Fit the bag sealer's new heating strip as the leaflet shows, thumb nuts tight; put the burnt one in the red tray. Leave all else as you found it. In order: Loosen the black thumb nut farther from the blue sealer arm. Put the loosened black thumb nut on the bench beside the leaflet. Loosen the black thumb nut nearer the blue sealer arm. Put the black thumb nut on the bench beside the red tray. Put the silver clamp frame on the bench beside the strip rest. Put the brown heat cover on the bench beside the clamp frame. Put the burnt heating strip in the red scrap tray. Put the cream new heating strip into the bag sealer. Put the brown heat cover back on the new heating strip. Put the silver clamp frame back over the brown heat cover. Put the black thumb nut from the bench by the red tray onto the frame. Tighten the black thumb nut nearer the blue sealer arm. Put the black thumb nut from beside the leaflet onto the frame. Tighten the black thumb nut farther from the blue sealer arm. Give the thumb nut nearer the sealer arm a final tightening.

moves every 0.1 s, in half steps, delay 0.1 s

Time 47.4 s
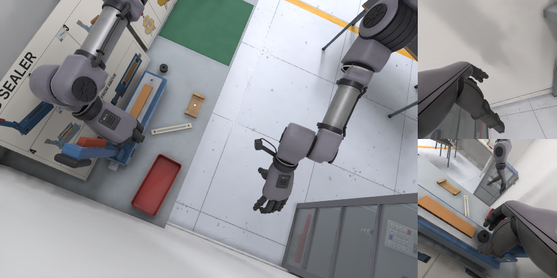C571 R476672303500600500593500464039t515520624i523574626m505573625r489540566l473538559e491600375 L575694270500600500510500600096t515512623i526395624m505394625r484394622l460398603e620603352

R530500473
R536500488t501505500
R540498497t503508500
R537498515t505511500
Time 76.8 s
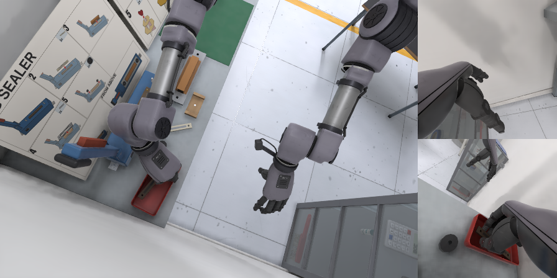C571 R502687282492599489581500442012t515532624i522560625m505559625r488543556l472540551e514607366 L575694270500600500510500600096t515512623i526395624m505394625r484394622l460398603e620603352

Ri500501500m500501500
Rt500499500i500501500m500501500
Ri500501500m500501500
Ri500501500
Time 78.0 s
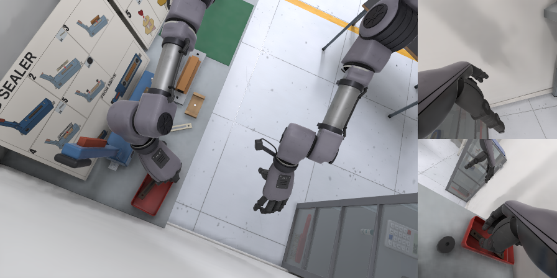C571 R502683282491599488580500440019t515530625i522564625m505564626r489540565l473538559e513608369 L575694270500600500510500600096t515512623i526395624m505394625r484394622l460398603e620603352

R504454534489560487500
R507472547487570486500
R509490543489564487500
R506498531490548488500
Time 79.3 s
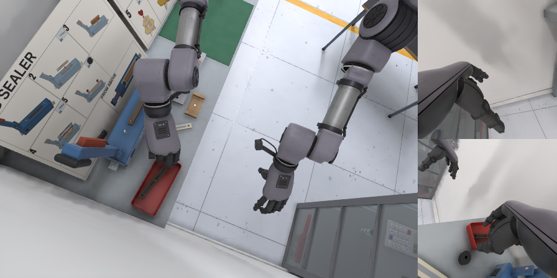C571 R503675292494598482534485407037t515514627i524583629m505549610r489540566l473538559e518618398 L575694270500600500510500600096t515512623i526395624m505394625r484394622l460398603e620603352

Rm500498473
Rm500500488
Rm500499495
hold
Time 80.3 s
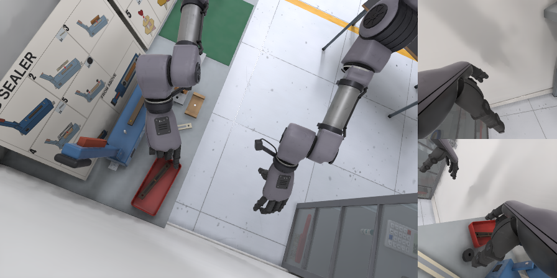C571 R503675295494598483530485406059t515496624i525596627m505543574r489540566l473538559e518618401 L575694270500600500510500600096t515512623i526395624m505394625r484394622l460398603e620603352

R510510571500522496500t501511492
R509514573499524497500t501510488i500495497
R510520566499520497500t500510487i499493493
R508524557499516497500t500510491i500490489
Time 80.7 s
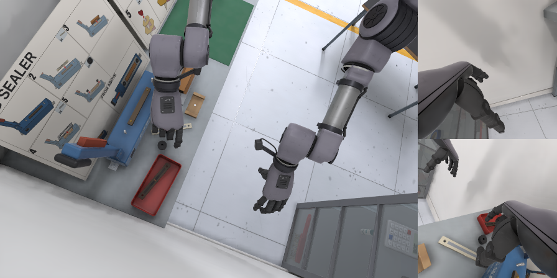C571 R505676307494598484517485403042t516510617i524591625m505543574r489540566l473538559e522619415 L575694270500600500510500600096t515512623i526395624m505394625r484394622l460398603e620603352

R503526536499512497500t500510495i500490486
R502522517t500508499i499491490
R501514503500502500500t500506500i499491495
Ri499490499
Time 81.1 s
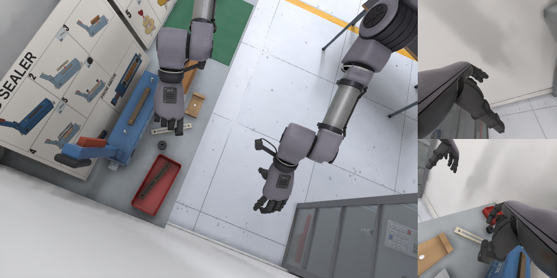C571 R506681316495599484508484402023t516522608i524577611m505543574r489540566l473538559e525618423 L575694270500600500510500600096t515512623i526395624m505394625r484394622l460398603e620603352

R500500500i500495500
Ri500495500
hold
Rt500501500
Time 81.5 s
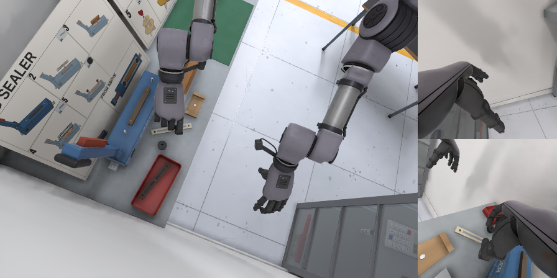C571 R507682316495599484508484402015t516525608i523568610m505543574r489540566l473538559e526618423 L575694270500600500510500600096t515512623i526395624m505394625r484394622l460398603e620603352

Rt500499499i500498499
R497508494508500498500t500499500i500500499
R494522486522500493500i500499500
R493536483524500493500t500502499i500497499m500500499r500500499l500500499
R495544488519500494500t500501500i500501501m500501500r500499500l500500501
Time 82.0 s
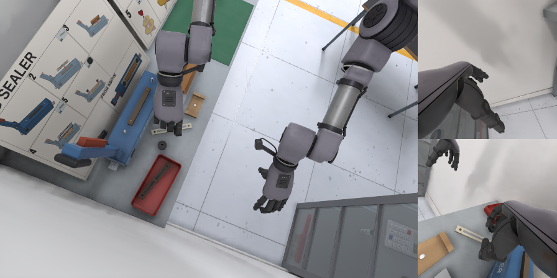C571 R506684315497599490508490401015t516525608i523566609m505543574r489540566l473538559e525619419 L575694271500600500510500600096t515512623i526395624m505394625r484394622l460398603e620603352

R498544499514500496500m500501500r500500501
R500536500m500500501r500500501l500500501
R500520500
Rm500499500
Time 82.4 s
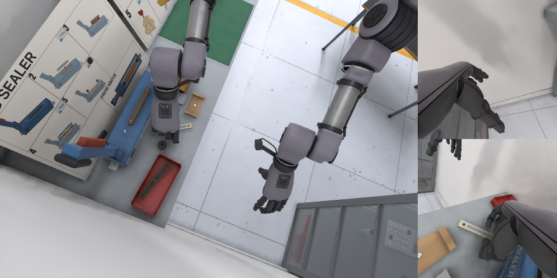C571 R506692314500600500508500400014t516526608i523566610m505544574r489540566l473538560e524620411 L575694270500600500510500600096t515512623i526395624m505394625r484394622l460398603e620603352

hold
R500502500t500501500i500499500
Rt500504500i500496500
Rt500505500i500495500
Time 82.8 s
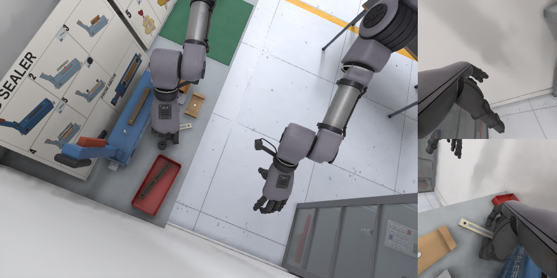C571 R505693314500600500508500400014t516526608i523567610m505543574r489540567l473538560e524620411 L575694270500600500510500600096t515512623i526395624m505394625r484394622l460398603e620603352

Ri500495500
Ri500495500
Rt500501500i500495500
Rt500502500i500495500
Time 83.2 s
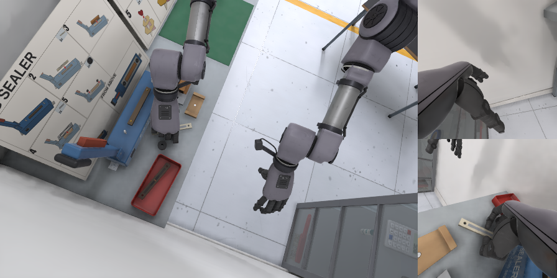C571 R506694314500600500508500400006t516531608i522561610m505543574r489540567l473538560e524620411 L575694270500600500510500600096t515512623i526395624m505394625r484394622l460398603e620603352

Rt500503500i500495500
Rt500500499i500499499
Rt500503498i500497497m500500498r500500498l500500498
Ri500497497m500500497r500500497
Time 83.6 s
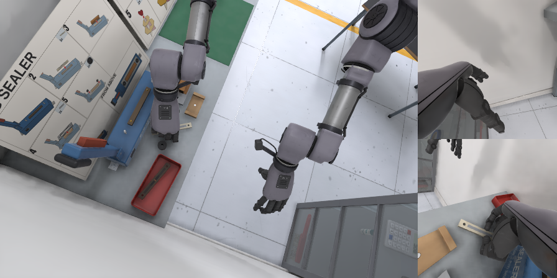C571 R506693314500600500508500400004t516531609i522557610m505543574r489540567l473538560e524620411 L575694270500600500510500600096t515512623i526395624m505394625r484394622l460398603e620603352

Rt501505499i500495498m500500497l500500497
Rm500500497r500500497
Rm500500497r500500497l500500498
Rm500500497l500500498
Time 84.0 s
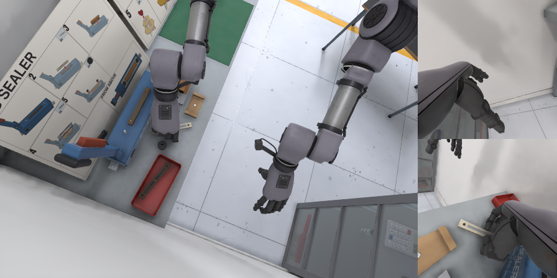C571 R506693314500600500508500400004t516532608i522557610m505543570r489540563l473538557e524620411 L575694270500600500510500600096t515512623i526395624m505394625r484394622l460398603e620603352

Rr500501498
R499496502
R499488502
R500478500500498500500m500501499r500501499l500501499
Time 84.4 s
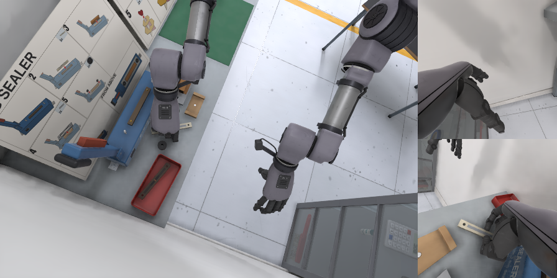C571 R506693314500600500508500400003t516532608i522557610m505543568r489541560l473538555e524620411 L575694270500600500510500600096t515512623i526395624m505394625r484394622l460398603e620603352

R501468498500496500500
R496448500500486500500t501507497i500493497m500501498r500501498l500501498
R489426503500474500500t501508497m500500497r500501498l500501498
R472410510500458500500
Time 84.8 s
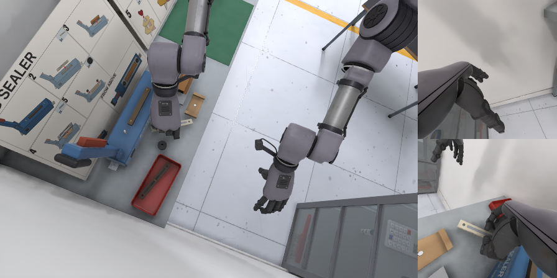C571 R505685314500600500514500401004t516532609i522556610m505544567r488542559l473539554e522619413 L575694270500600500510500600096t515512623i526395624m505394625r484394622l460398603e620603352

R459410517500442500500m500500497r500501498l500501498
R444424524501430498500
R432446529501426498500
R426476533501424498500
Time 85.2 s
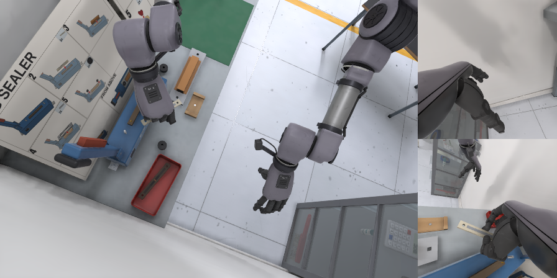C571 R498670317499600500547501412004t515532609i522557610m505544563r488543557l472540551e501612416 L575694270500600500510500600096t515512623i526395624m505394625r484394622l460398603e620603352

R424508532501428498500
R441530525500442496500
R468538513500466496500
R490532506501484498500
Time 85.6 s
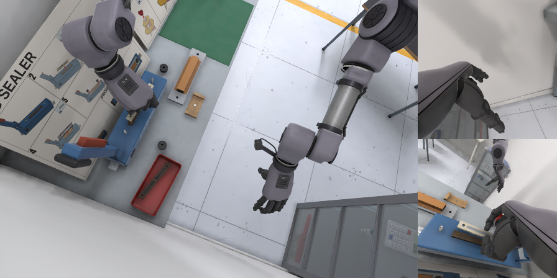C571 R483671324500600500584500446004t515532609i522557611m505544563r488543556l472540551e484602410 L575694270500600500510500600096t515512623i526395624m505394625r484394622l460398603e620603352

hold
hold
hold
hold
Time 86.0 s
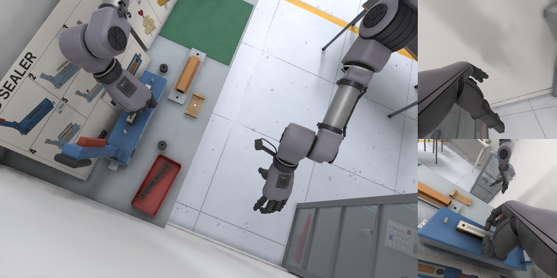C571 R483674325500600500586500450004t515532609i522557611m505544563r488543556l472540551e485603407 L575694270500600500510500600096t515512623i526395624m505394625r484394622l460398603e620603352

hold
R499502497511500497500
R499504497517500493500
R500504496514500494500
R500508500i499492495m500501500r500500499
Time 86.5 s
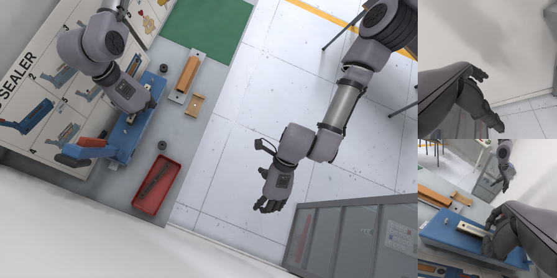C571 R483674325502600504586501450004t515532609i522557611m505544563r488543556l472540551e486604403 L575694271500600500510500600096t515512623i526395624m505394625r484394622l460398603e620603352

R500510500
R500510500
R500508500
R500508500
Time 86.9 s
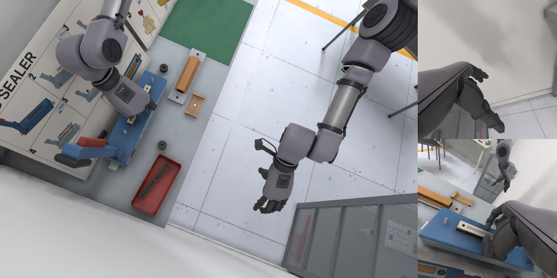C571 R483676324504600509587501450004t515532609i522557610m505545563r488543556l472540551e488605401 L575694270500600500510500600096t515512623i526395624m505394625r484394622l460398603e620603352

R500508500
R500506500
R500504500
hold
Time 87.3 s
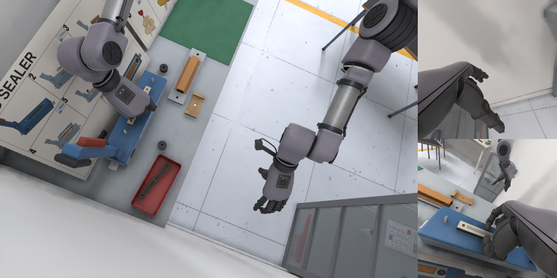C571 R483677324504600509586501450004t515532609i522556610m505545563r488543556l472540551e488605400 L575694270500600500510500600096t515512623i526395624m505394625r484394622l460398603e620603352

R500502500
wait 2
Rt501504498i500496498
Rt500500501i500499500
Rt500499500i500501500
hold
Rt500498500i500502500
R500502500t500498500i500502500
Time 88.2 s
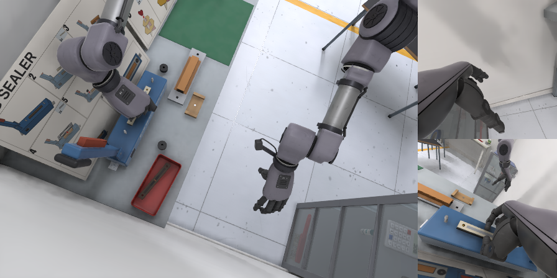C571 R483677324503600509586501450005t515531609i522557610m505545563r488543556l472540551e488605400 L575694270500600500510500600096t515512623i526395624m505394625r484394622l460398603e620603352

Rt500495500i500506500m500500501
Rt500495500i501508500m500499505r500498505l500499504
Rt500497500m500498507r500499505
Rt500500499m500498508r500499505l500499504
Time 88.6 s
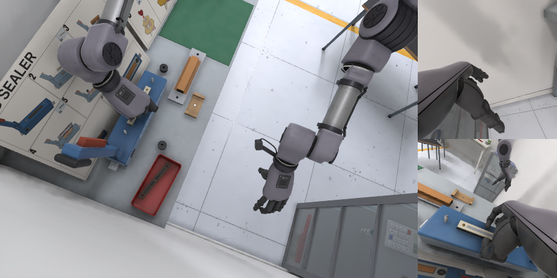C571 R483678324503600509586501450013t515526609i522564610m505544566r488542558l472539553e489605400 L575694270500600500510500600096t515512623i526395624m505394625r484394622l460398603e620603352

Ri500500499m500500506r500499505l500499504
Rt500501500r500499505l500499504
R500490500m500500502r500499504l500499503
R502470501m500500501
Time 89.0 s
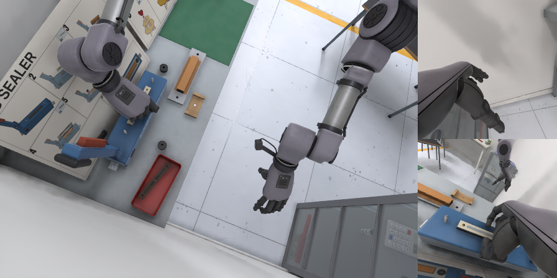C571 R483678324503600509586501450013t515527608i523565609m505544573r489541564l473538558e489605400 L575694270500600500510500600096t515512623i526395624m505394625r484394622l460398603e620603352

R510448515490494506500
R529432538476482515500
R547440557469476515500
R550472554473478513500
